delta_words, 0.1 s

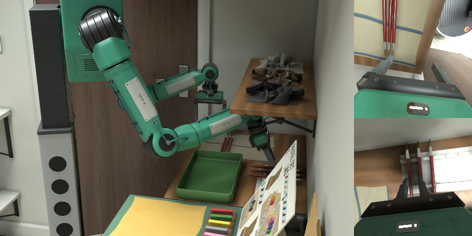R 344 772 1598, 42 91 -7, -18 0 -98, 26. L 139 742 1969, 1 100 0, -97 1 23, 110. Base. Camera 1629, 0 35 94, 100 1 0

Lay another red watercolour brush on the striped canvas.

R left 2 down 4 near 42 cw 2 L near 1 tipaway 0 B500500500
